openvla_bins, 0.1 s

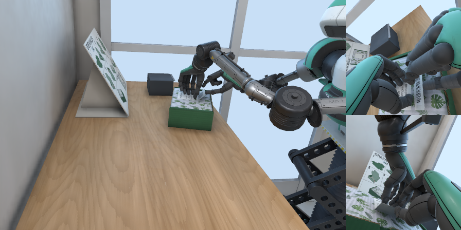R 131 -104 1093, -88 43 20, -46 -86 -19, 5, tips 15 32 124, 15 62 126, 7 43 74, -10 40 66, -21 39 60. L 80 -85 1105, -9 90 42, 33 42 -84, 24, tips 14 -27 124, 21 -66 125, 4 -66 125, -13 -67 121, -27 -68 109. Base. Camera 454, 8 -91 -41

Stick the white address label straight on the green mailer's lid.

128 128 128 128 128 128 15 128 128 128 128 128 128 128 128 128 128 128 128 128 128 128 128 128 128 128 128 128 65 128 128 128 128 128 128 128 128 128 128 128 128 128 128 128 128 128 128
